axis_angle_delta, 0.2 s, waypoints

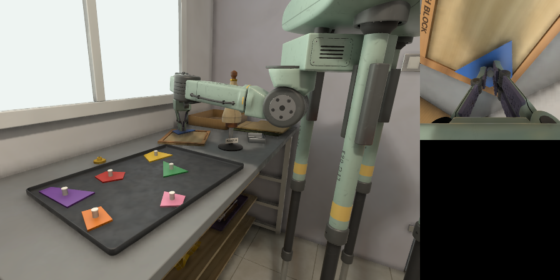R 584 -556 40, 0 0 -100, 92 39 0, 12. Base. Camera 443 665 319, -1 -96 -27, -100 0 2

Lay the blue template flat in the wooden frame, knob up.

position: 0.1 -0.1 -0.5; gripper: 0.0
base: 0.0 0.0 0.0
